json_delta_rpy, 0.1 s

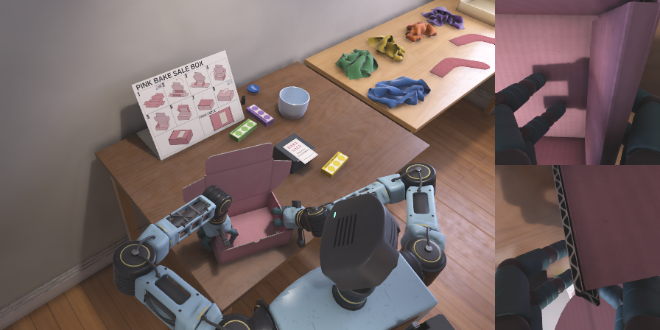R 457 -107 54, 70 10 -71, 5 98 19, 6, tips 18 -13 126, 19 10 126, -19 12 128, -19 -8 126. L 464 115 15, 1 -3 -100, 4 100 -3, 53, tips 18 29 131, 19 -40 130, -19 -21 130, -19 28 131. Base. Camera -149 364 1093, 60 -32 -73, -41 -91 7

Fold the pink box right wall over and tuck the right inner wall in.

{"right": {"position": {"x": -0.1, "y": 0.2, "z": -1.0}, "rotation": {"roll": -2.6, "pitch": 0.3, "yaw": 0.1}, "grip": 0.00}, "left": {"grip": 0.33, "thumb": {"thumb_x": 0.0, "thumb_y": -1.4, "thumb_z": -0.2}, "index": {"index_x": 0.0, "index_y": 1.6, "index_z": -0.5}, "middle": {"middle_x": 0.0, "middle_y": 2.0, "middle_z": -0.6}, "ring": {"ring_x": 0.0, "ring_y": -2.3, "ring_z": 0.0}}}
